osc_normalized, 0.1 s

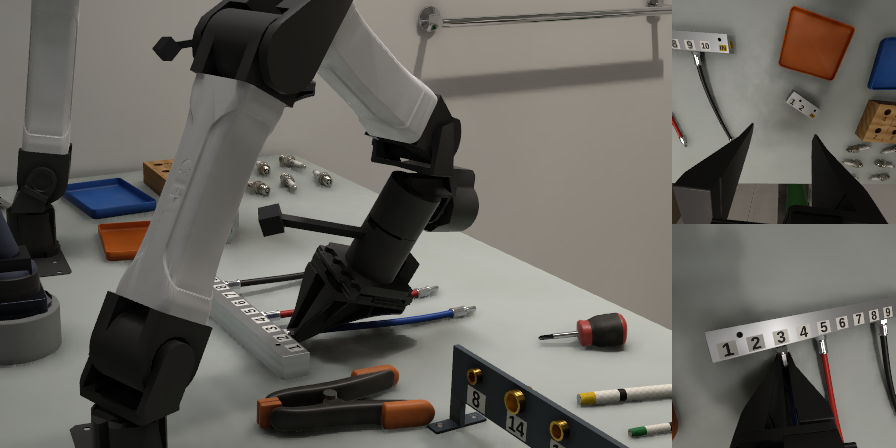R 280 -100 820, -36 28 -89, -9 94 33, 10. L 311 242 955, 0 2 -100, 4 100 2, 75. Camera -98 -1124 1278, 36 88 -30, 93 -37 2

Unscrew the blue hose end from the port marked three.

[0.000, -0.004, -0.001, 0.207, 0.010, 0.009, 0.99, 0.000, 0.000, 0.000, 0.000, 0.000, 0.000, -1.00]
